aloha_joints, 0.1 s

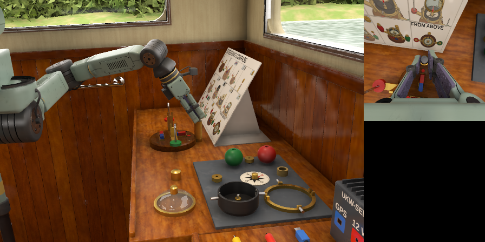R joints -78 96 74 117 97 78 -41, 748 136 916, 52 -1 -85, 0 -100 0, 17. Torso joints 579. Base. Camera 437 -937 1266, 22 92 -32, 97 -25 -4
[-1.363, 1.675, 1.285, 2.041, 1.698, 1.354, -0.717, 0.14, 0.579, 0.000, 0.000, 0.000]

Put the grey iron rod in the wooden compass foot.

[-1.363, 1.674, 1.286, 2.042, 1.700, 1.353, -0.717, 0.23, 0.579, 0.000, 0.000, 0.000]
